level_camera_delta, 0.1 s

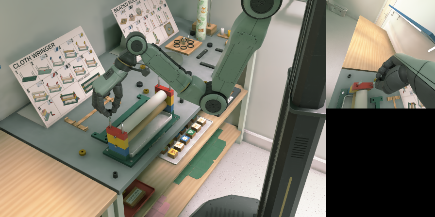R -191 893 1132, 0 100 0, -89 0 -45, 7, tips 19 44 149, 30 71 150, 8 70 149, -14 52 67. Base. Camera 1119, 0 62 79, 100 0 0

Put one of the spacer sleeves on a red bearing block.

R499500500499500499493t502509497i499494498m500496498r500500500 B500500500
